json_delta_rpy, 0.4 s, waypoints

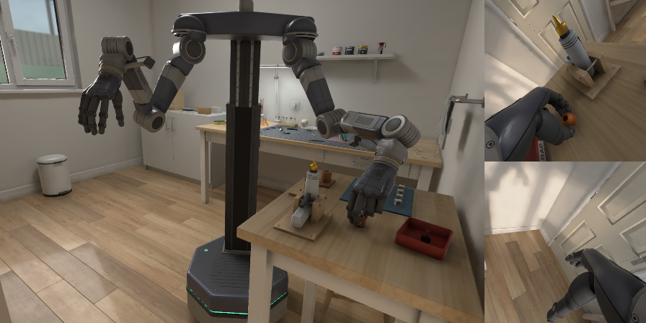R 473 -338 212, 0 0 -100, 100 0 0, 96, tips 15 -12 123, 21 106 124, 4 106 125, -13 107 122, -28 104 102. L 565 322 21, 0 0 -100, -68 73 0, 24, tips 15 -27 124, 24 -65 126, 6 -66 125, -10 -40 66, -22 -39 60. Base. Camera 1178 45 335, -96 -3 -28, -4 100 3

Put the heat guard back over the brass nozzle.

{"right": {"position": {"x": 0.1, "y": 0.1, "z": -0.1}}, "left": {"position": {"x": 0.0, "y": 0.0, "z": 4.0}, "grip": 0.07, "thumb": {"thumb_x": 0.9, "thumb_y": -10.3, "thumb_z": -2.7}, "index": {"index_x": -0.8, "index_y": 5.8, "index_z": -1.7}, "middle": {"middle_x": 0.0, "middle_y": 4.1, "middle_z": -1.6}, "ring": {"ring_x": 0.0, "ring_y": 0.0, "ring_z": -2.0}, "little": {"little_x": 1.0, "little_y": 0.0, "little_z": -2.0}}, "base": {"forward": -0.5, "left": 0.1, "turn_left": 0.0}}
